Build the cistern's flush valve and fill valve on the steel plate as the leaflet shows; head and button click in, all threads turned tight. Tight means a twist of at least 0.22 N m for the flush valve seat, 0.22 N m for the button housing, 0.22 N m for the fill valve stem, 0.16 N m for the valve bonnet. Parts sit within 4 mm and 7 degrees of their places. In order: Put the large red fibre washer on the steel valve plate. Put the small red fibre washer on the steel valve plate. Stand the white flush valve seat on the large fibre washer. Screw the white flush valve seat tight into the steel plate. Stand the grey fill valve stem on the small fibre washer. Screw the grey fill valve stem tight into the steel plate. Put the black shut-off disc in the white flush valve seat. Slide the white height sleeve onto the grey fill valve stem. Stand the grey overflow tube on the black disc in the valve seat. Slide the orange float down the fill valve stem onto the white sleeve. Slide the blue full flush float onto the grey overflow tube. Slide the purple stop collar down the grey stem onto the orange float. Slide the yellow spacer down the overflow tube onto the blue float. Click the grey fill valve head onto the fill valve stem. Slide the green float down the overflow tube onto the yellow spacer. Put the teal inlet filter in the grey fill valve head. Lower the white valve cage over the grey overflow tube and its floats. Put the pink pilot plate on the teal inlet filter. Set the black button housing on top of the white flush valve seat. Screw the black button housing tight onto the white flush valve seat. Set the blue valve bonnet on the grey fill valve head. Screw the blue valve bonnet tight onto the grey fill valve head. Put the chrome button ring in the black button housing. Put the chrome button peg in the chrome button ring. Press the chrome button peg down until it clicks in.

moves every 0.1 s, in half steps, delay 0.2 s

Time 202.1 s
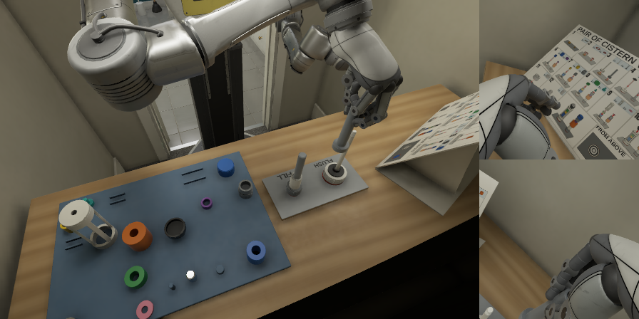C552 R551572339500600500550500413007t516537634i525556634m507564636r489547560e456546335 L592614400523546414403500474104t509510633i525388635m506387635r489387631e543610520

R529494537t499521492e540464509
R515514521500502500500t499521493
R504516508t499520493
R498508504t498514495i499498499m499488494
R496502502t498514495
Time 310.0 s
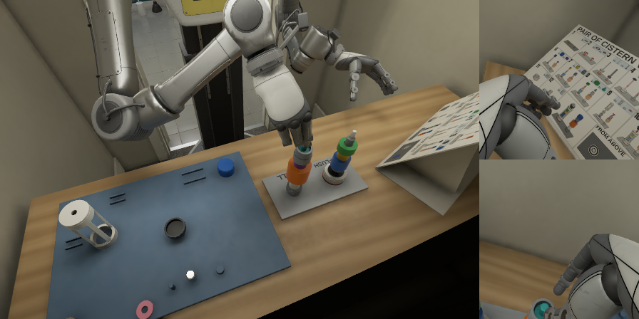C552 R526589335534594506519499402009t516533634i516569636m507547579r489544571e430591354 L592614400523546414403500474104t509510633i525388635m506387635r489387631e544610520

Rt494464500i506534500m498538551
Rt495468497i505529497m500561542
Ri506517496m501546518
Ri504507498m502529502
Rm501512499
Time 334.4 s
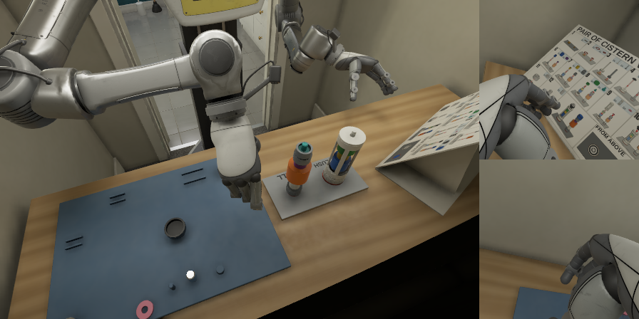C552 R498600306521598500500501400029t514519622i517581623m507547580r489544571e396558339 L592614400523546414403500474104t509510633i525388635m506387635r489387631e544610520

R403544424500506512500t500504501i501494499m500500498r500500498e447488518
R401546426500504512500t500501499i500501500m499500500r500500501e455494518
R401546428498504512500t500503498i500498499r500500499e459490516
R399548430498504512500t500499499i499503501m500500501r500500501e465496517
R398550434500504512500e471500515
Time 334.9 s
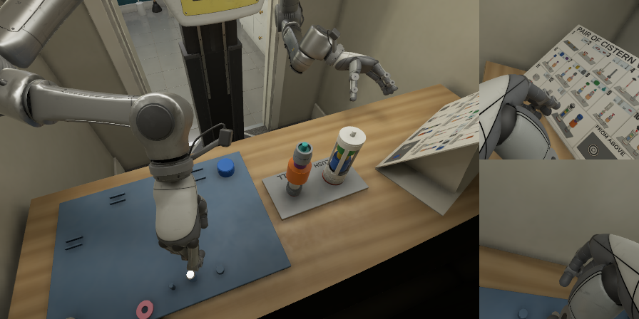C552 R472612286510599501495501400025t515522622i517578623m506547579r489544571e383555344 L592614400523546414403500474104t509510633i525388635m506387635r489387631e544610520

R404554438500504510500e477506515
R416560449498504508500i500501500e488512512
R435562462498502506500
R459560476498502504500
R480552489
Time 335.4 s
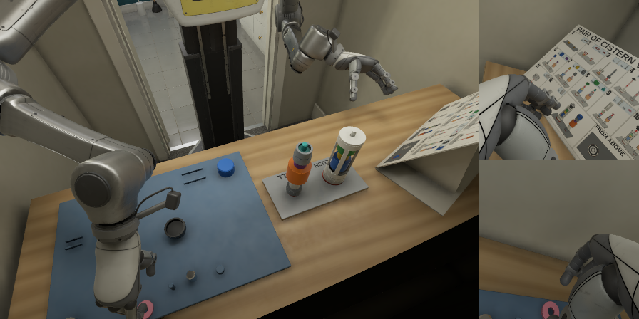C552 R448626270502600501492501400026t515521622i517580624m507547580r489544571e378556347 L592614400523546414403500474104t509510633i525388635m506387635r489387631e544610520

R494532498498500502500
hold
hold
hold
hold
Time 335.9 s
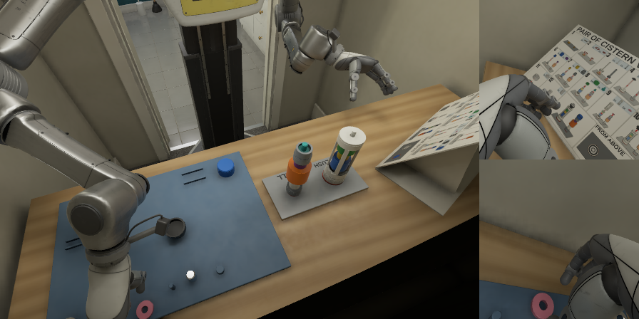C552 R443635267500600500492500400027t515521622i517580624m507547580r489544571e379560348 L592614400523546414403500474104t509510633i525388635m506387635r489387631e544610520

hold
R506498502
R508496502
hold
hold
R500498502
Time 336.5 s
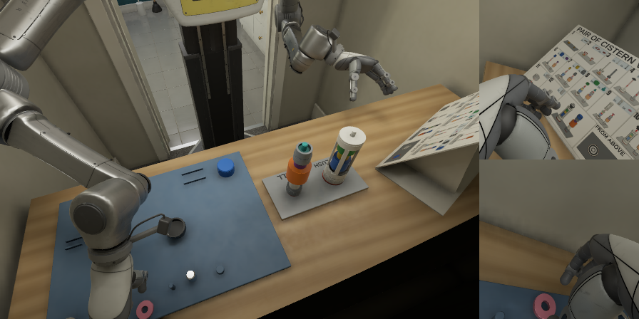C552 R444635267500600500492500400027t515521622i517580624m507547580r489544571e379560348 L592614400523546414403500474104t509510633i525388635m506387635r489387631e544610520

hold
R500504502
R500516500
R500526500
R500528500
R500528502500502500500
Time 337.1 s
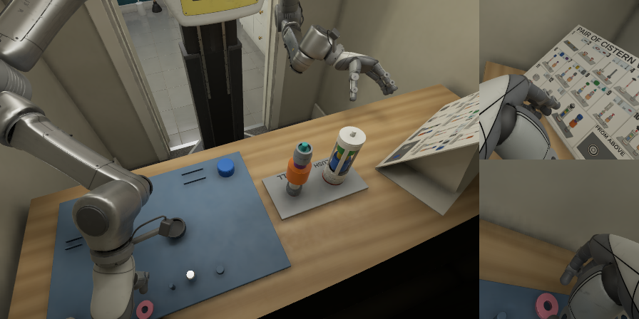C552 R444638267500600500492500400027t515521622i517580624m507547580r489544571e380562348 L592614400523546414403500474104t509510633i525388635m506387635r489387631e544610520

R500526504
R500520504
hold
hold
hold
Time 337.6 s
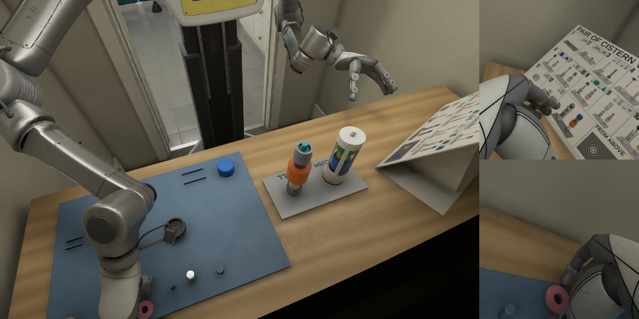C552 R444644267500600500491500400027t515521622i517580623m507547580r489544571e382566349 L592614400523546414403500474104t509510633i525388635m506387635r489387631e544610520

Rt500502500i500498500
Rt501505500i501495500
Rt501508500i501492500
hold
Ri500496499r500500499
Rt500504499i500496499m500500497r500500497
Rt500504499
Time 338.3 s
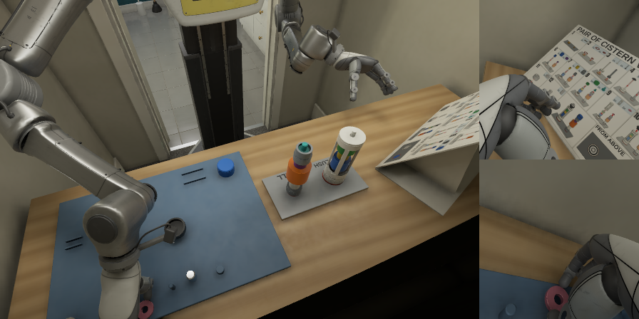C552 R444644267500600500491500400017t516527622i517574623m507547580r489544571e382566349 L592614400523546414403500474104t509510633i525388635m506387635r489387631e544610520

Rt500504499i501495499m500500497r500500497
Rt500504499m500500497r500501497
Rt500504499m500500497
Rt500504499
R502492500
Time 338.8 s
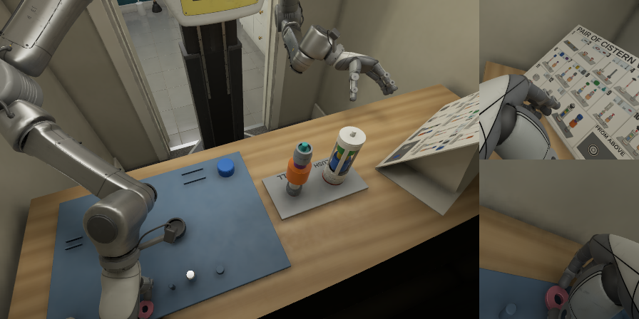C552 R444644267500600500491500400016t516528622i518573623m507547575r489544566e382566349 L592614400523546414403500474104t509510633i525388635m506387635r489387631e544610520

R502482502
R506472506500498498500t500504500e494482494
R512466512t500505500i500496499m500500498r500500498e492478494
R527460525500498498500t500506499i500495499m500500497r500501497
R547454540500498498500t500507498i501493498m500500497
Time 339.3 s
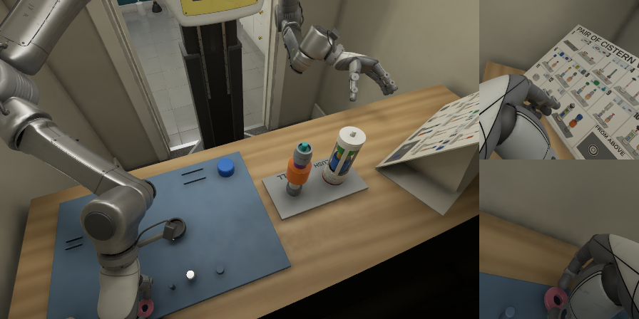C552 R445640268501600500492500400014t516529622i518572623m507547573r489545565e381563348 L592614400523546414403500474104t509510633i525388635m506387635r489387631e544610520

R568446557500496498500t500507498i501492498m500500497r500501497
R582444567500496498500t500508498i501491497m500501497e514492489
R591442575500496496500t501509498i502490497e525492483
R593442578500496496500t501510497i502489496r500501499
R595440578502496496500t501510497
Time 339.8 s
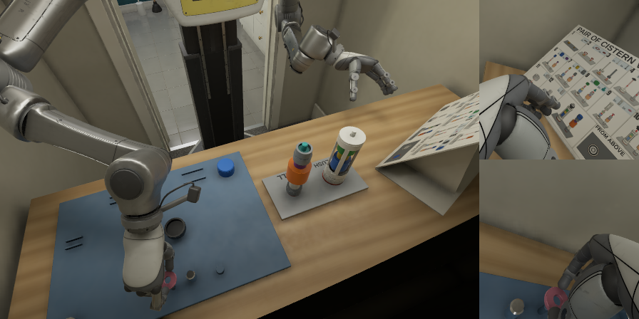C552 R462627282503600499494499400014t516529622i518572624m507548569r489546561e382561346 L592614400523546414403500474104t509510633i525388635m506387635r489387631e544610520

R593440578502496496500t501511497
R595440580502494496500t501511497m500500499e557502476
R595440580500494496500t501511497e565500474
R593442578t501510497e573498473
R593442578502496496500t501510497e581498475
